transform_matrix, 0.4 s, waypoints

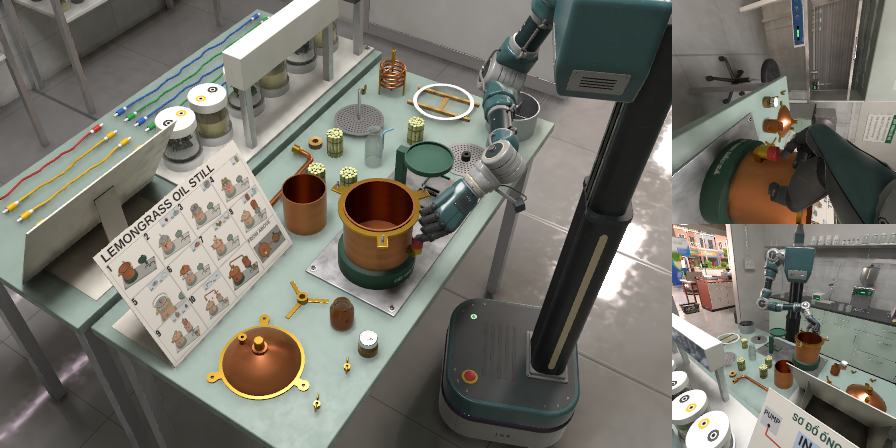R 311 186 156, 68 -15 -72, 22 97 0, 24, tips 15 20 124, 16 74 126, 6 44 74, -10 40 66, -22 40 59. Base. Camera 297 1224 1250, 14 -67 -73, -98 -19 -1
matrix: -0.701 0.222 0.678 0.311 0.162 0.975 -0.152 0.186 -0.695 0.003 -0.719 0.156; gripper: 0.024; thumb: 0.015 0.020 0.124; index: 0.016 0.074 0.126; middle: 0.006 0.044 0.074; ring: -0.010 0.040 0.066; little: -0.022 0.040 0.059
base: 0.000 0.000 0.000

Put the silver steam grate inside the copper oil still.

matrix: -0.702 0.223 0.677 0.311 0.160 0.975 -0.155 0.186 -0.694 -0.001 -0.720 0.158; index: 0.015 0.074 0.126; middle: 0.006 0.044 0.075; little: -0.021 0.040 0.059
base: 0.000 0.000 -0.001
